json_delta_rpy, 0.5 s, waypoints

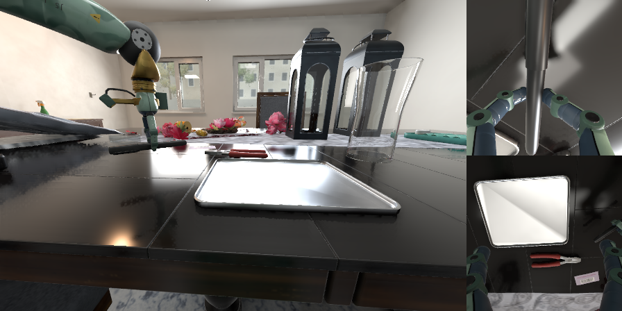R 358 3 252, 0 0 -100, 0 100 0, 83, tips 0 -49 96, 0 49 97. L 432 189 53, 0 0 -100, 76 65 0, 7, tips 0 2 95, 0 -16 96. Camera 134 7 111, 97 6 -25, 7 -100 0

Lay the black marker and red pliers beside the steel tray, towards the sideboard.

{"right": {"rotation": {"roll": 0.1, "pitch": -0.1, "yaw": 0.0}}, "left": {"position": {"x": -17.1, "y": -18.3, "z": -2.4}, "rotation": {"roll": 0.2, "pitch": -0.1, "yaw": 22.6}, "grip": 0.00, "thumb": {"thumb_x": 0.0, "thumb_y": -10.6, "thumb_z": -6.6}, "index": {"index_x": 0.0, "index_y": 19.3, "index_z": -7.9}}}
